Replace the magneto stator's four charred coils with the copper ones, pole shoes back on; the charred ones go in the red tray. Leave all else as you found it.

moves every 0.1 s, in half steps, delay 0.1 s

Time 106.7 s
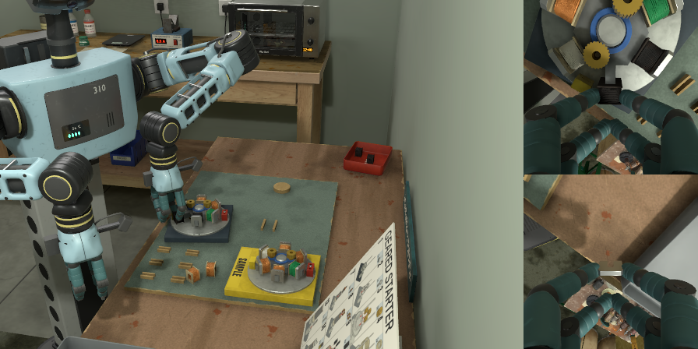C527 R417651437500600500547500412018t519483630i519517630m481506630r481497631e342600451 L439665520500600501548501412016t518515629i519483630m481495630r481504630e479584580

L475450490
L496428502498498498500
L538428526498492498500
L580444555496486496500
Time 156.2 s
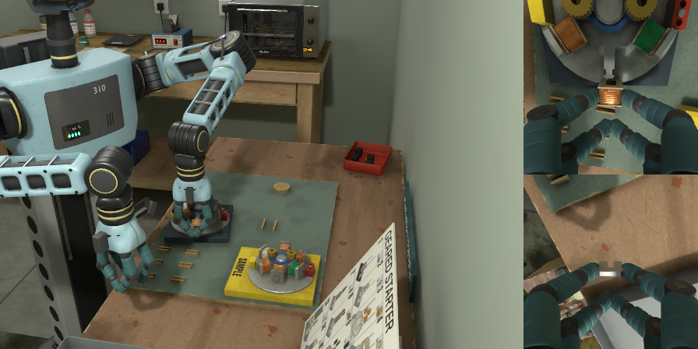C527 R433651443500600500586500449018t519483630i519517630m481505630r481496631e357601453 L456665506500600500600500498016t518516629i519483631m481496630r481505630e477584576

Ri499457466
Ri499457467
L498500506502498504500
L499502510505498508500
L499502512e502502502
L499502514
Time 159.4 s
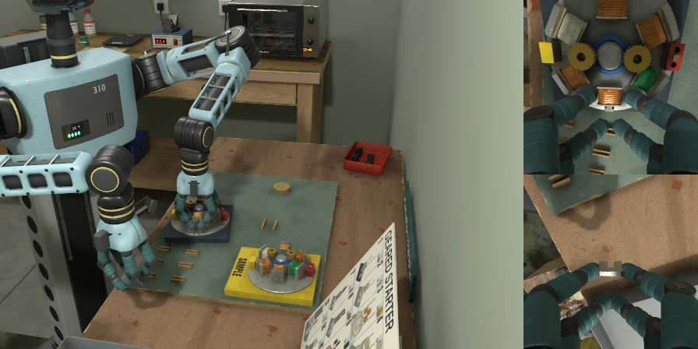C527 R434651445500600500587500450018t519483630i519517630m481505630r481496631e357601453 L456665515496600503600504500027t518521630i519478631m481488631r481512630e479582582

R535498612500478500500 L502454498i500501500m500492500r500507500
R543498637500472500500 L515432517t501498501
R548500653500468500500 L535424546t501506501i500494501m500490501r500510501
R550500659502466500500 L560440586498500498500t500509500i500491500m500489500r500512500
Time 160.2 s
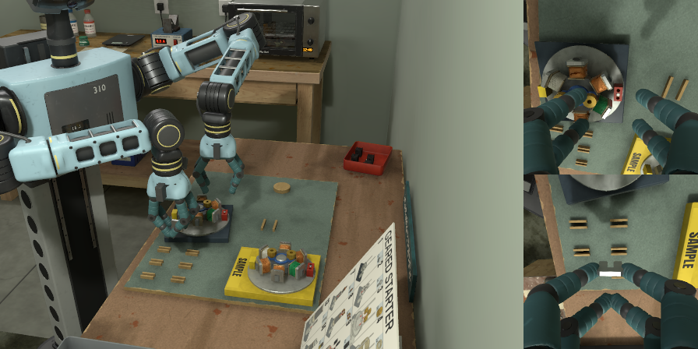C527 R449652490500600500598500480018t519483630i519517630m481505630r481496631e376601461 L471651535498600500600502499048t518533631i519468631m481468631r481532631e483578605

R541510632502472500500 L580492627500500496500e487546637
R526524592502480498500 L563492602e487556607
R514534553 L545494575e487544575
R503530520502496498500 L525498542e492528537
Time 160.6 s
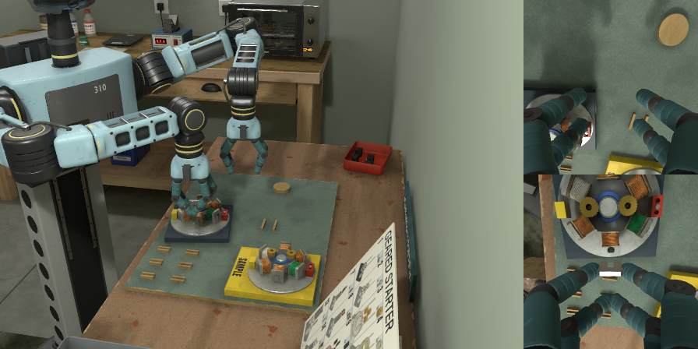C527 R456654511499600500600501495018t519483630i519517630m481505630r481496631e389601472 L484649555499600499600501499049t518533631i519468631m481467631r481533631e482586630

Le497510514
R498504498 L500500504502500498500
hold
hold
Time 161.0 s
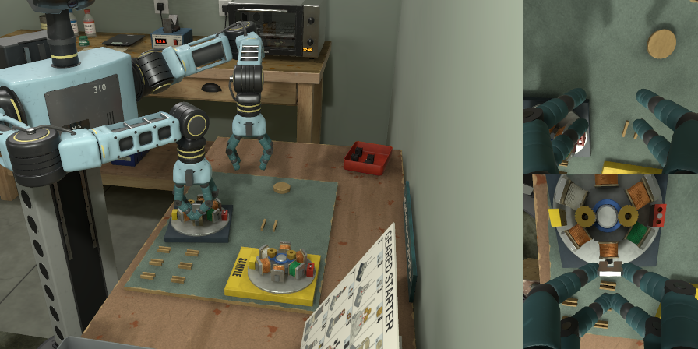C527 R456657512500600501600500496018t519483630i519517630m481505630r481496631e390603473 L487649559500600500600500499049t518533631i519468631m481467631r481533631e481589635

hold
L498498500
R496498498 L498496498
R494498496 L496496496
hold
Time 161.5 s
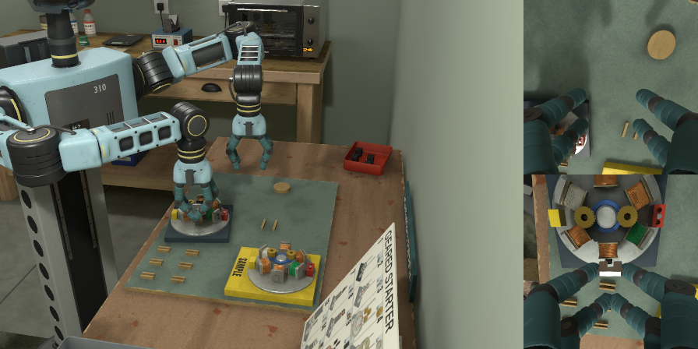C527 R456657512500600501600500496018t519483630i519517630m481505630r481496631e390603473 L487649559500600500600500499049t518533631i519468631m481467631r481533631e481589635

hold
hold
hold
R498502500500498500500
R498506500
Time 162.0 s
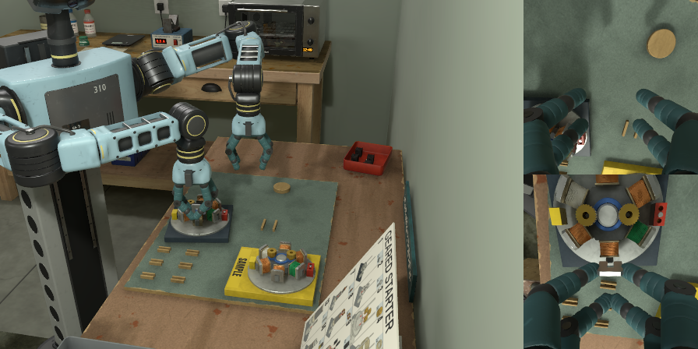C527 R456657512500600501600500496018t519483630i519517630m481505630r481496631e390603473 L487649558500600500600500499049t518533631i519468631m481467631r481533631e481589635

R496510500502496500500
R496512500502496500500
R496512500
R496512500
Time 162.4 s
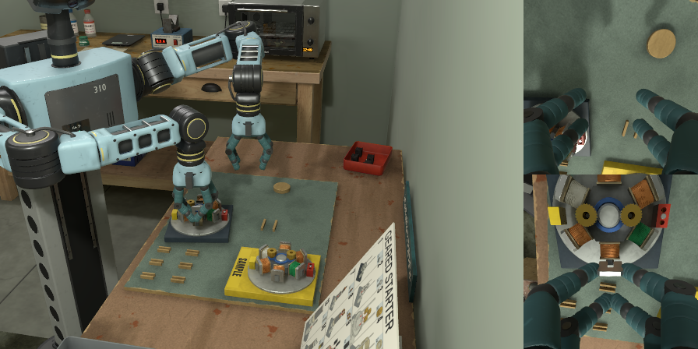C527 R456659512500600501600500498018t519483630i519517630m481505630r481496631e390604472 L487649558500600500600500499049t518533631i519468631m481467631r481533631e481589635

R496512500
R496512500
R498512500
R498512500
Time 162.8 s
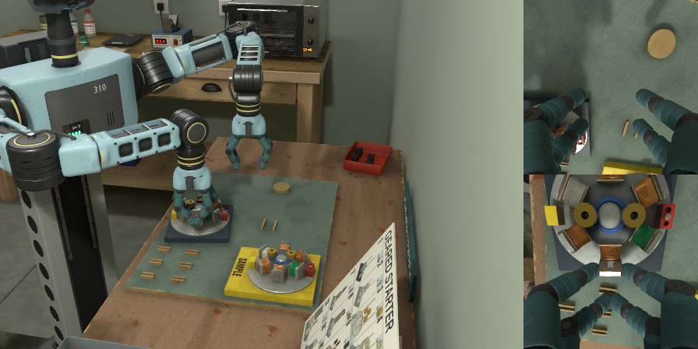C527 R456661512500600501600500499018t519483630i519517630m481505630r481496631e390605472 L487649558500600500600500499049t518533631i519468631m481467631r481533631e481589635

R498512500
R498514500
R498514500
R498514500
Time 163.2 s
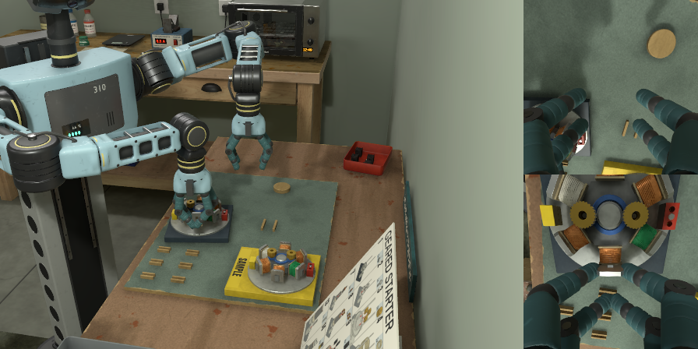C527 R456663512500600502600500499018t519483630i519517630m481505630r481496631e390606473 L486649558500600500600500499049t518533631i519468631m481467631r481533631e481589635

R498514498
R498514498
R498516498
R498516500
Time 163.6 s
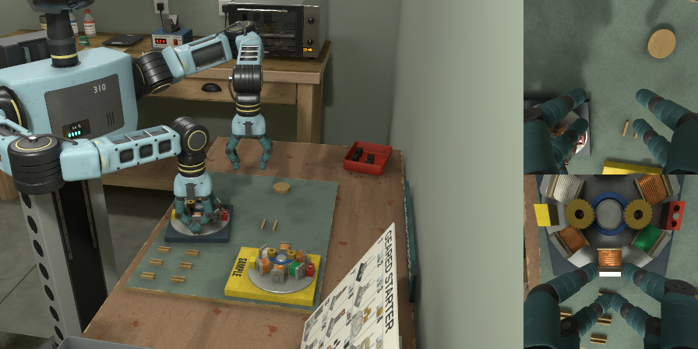C527 R456665512500600502600500499018t519483630i519517630m481505630r481496631e390607473 L486649558500600500600500499049t518533631i519468631m481467631r481533631e481589635

R498514500
R498500500500500500500
hold
hold
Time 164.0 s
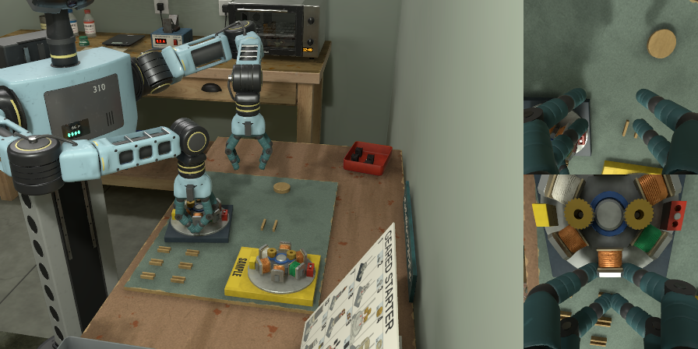C527 R456666512500600502600500499018t519483630i519517630m481505630r481496631e390607473 L486649558500600500600500499049t518533631i519467631m481467631r481533631e481589635

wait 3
R498500498t500526487i500461474m500465472r500537470
Rt500512496i500482492m500483491r500518490
R498498498t500499500i500501500m500501500r500499500
Rt500497500i500503500m500503500r500497500
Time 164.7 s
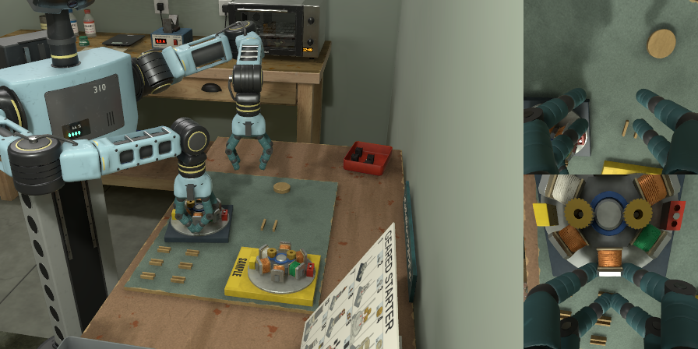C527 R456665512500600502600501499019t519482631i519517630m481505630r481495631e390607472 L487649558500600500600500499049t518533631i519468631m481467631r481533631e481589635

Rt500496500i500504500m500504500r500495500
R498498500t500491500i500509500m500515500r500483499
R496482500t499491500i500510501m500515501r500483500
R494462500t499496501i500504501m500513501
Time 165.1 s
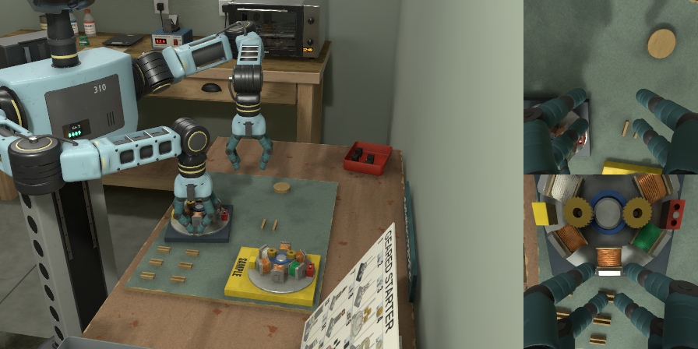C527 R456665512500600502600501499032t519475631i519523630m481514631r481486631e390607472 L487649558500600500600500499049t518533631i519468631m481467631r481533631e481589635

R483438491t500502500i500499500m500507500
R467424478t500497500i500504500m500511500r500490500
R435426454498500500500t500492500i500509500m500513500r500488500
R407438434t500491500
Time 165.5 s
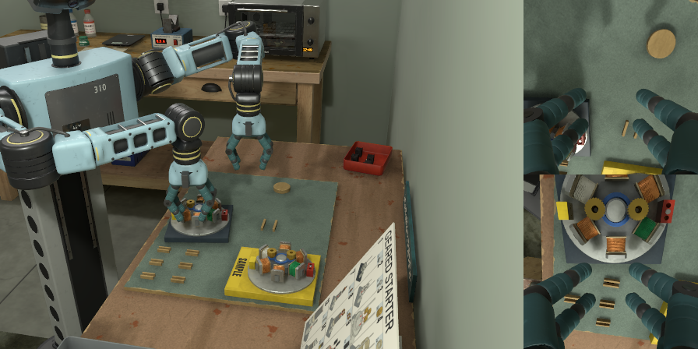C527 R453655510500600502600500499039t519472631i519527631m481526631r481473631e388603471 L487649559500600500600500499049t518533631i519468631m481467631r481533631e481589635

R388450419
R384456417498500502500
R391462423
R403466432496500502500
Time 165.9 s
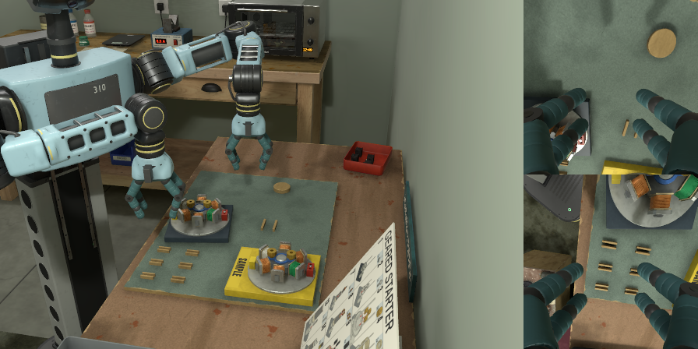C527 R436646497501600501600499499054t519465631i519535631m481535631r481465631e372599459 L486649558500600500600500499049t518533631i519468631m481467631r481533631e481589635

R424474447m500501500
R447480461
R468490478
hold
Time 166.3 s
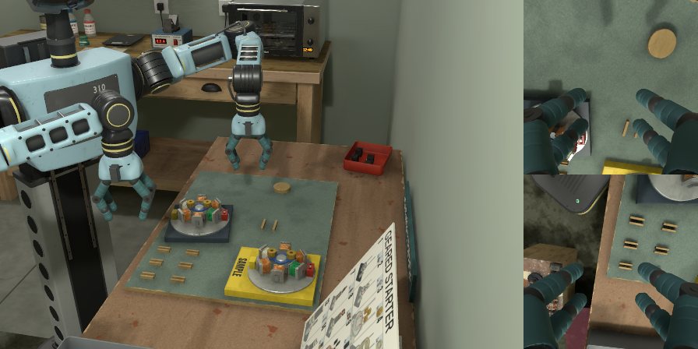C527 R424642488501600499600499499055t519465631i519535631m481535631r481465631e357598454 L486649558500600500600500499049t518533631i519468631m481467631r481533631e481589635

hold
hold
hold
hold
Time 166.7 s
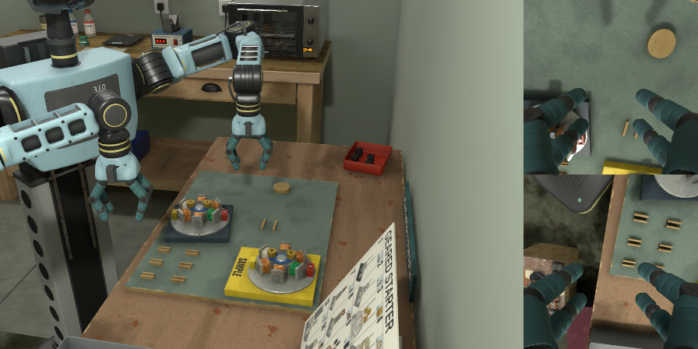C527 R423642488500600499600500499055t519465631i519535631m481535631r481465631e356598453 L487649558500600500600500499049t518533631i519468631m481467631r481533631e481589635

hold
hold
hold
hold
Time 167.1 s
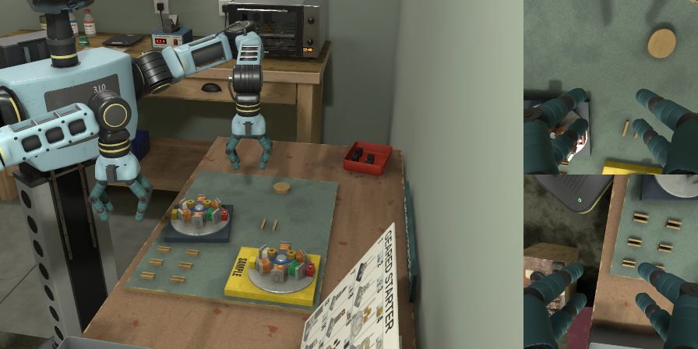C527 R423642488500600499600500499055t519465631i519535631m481535631r481465631e356598453 L486649558500600500600500499049t518533631i519467631m481467631r481533631e481589635

done
